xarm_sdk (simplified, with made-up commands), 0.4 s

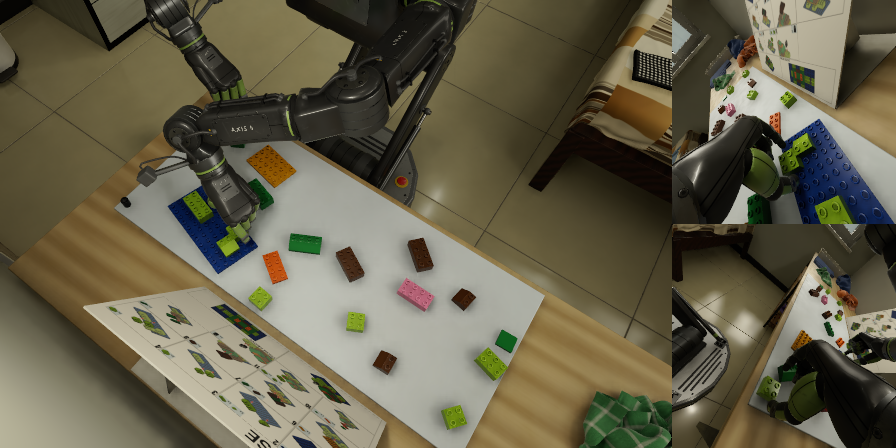R 331 -122 61, 1 0 -100, 3 100 0, 32, tips 15 14 124, 15 79 126, 7 43 74, -10 40 66, -22 39 59. L 564 94 41, 0 1 -100, -24 -97 -1, 28, tips 14 -17 124, 15 -77 125, 6 -44 65, -10 -42 58, -22 -41 52. Base. Camera 808 481 877, -39 -25 -89, -58 81 3
right.set_servo_cartesian([330.9, -121.9, 61.2, -180.0, 0.3, 178.1])
right.set_gripper_position(285)
right.move_thumb(15.3, 14.1, 124.4)
right.move_index(14.8, 79.3, 125.7)
right.move_middle(6.6, 43.3, 73.8)
right.move_ring(-9.7, 39.9, 65.9)
right.move_little(-21.5, 39.4, 59.2)
left.set_servo_cartesian([564.4, 94.0, 41.1, -179.6, 0.4, -13.9])
left.set_gripper_position(252)
left.move_thumb(14.0, -16.7, 124.1)
left.move_index(14.6, -76.7, 125.2)
left.move_middle(6.4, -43.8, 65.4)
left.move_ring(-10.1, -41.8, 57.5)
left.move_little(-22.1, -41.1, 52.3)
base.move(0.0, 0.0, 0.0)

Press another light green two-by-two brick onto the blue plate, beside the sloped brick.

right.set_servo_cartesian([331.1, -121.8, 61.0, -180.0, 0.3, 178.1])
right.set_gripper_position(286)
right.move_thumb(15.3, 14.3, 124.4)
right.move_middle(6.6, 43.3, 73.9)
right.move_ring(-9.8, 40.1, 65.2)
right.move_little(-21.3, 39.4, 58.5)
left.set_servo_cartesian([566.4, 134.9, 71.6, -179.9, 0.2, -21.6])
left.set_gripper_position(291)
left.move_thumb(15.0, -13.7, 124.1)
left.move_index(14.7, -80.1, 125.1)
left.move_middle(6.4, -43.5, 73.7)
left.move_ring(-10.1, -42.2, 64.2)
left.move_little(-20.8, -39.4, 58.3)
